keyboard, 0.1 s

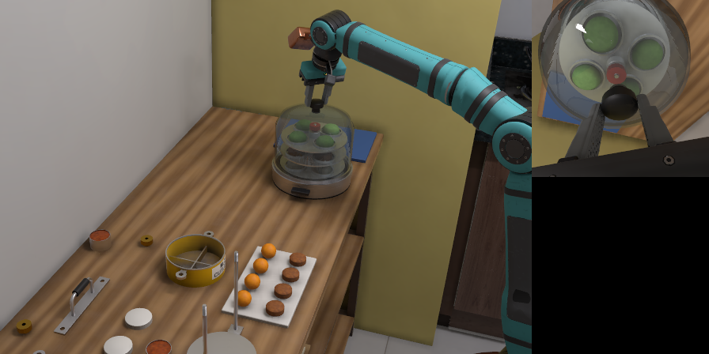R 158 771 1739, -9 96 26, -94 0 -34, 39. Camera 1019, 1 50 86, 100 -3 0

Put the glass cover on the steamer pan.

> d1 f1 x10
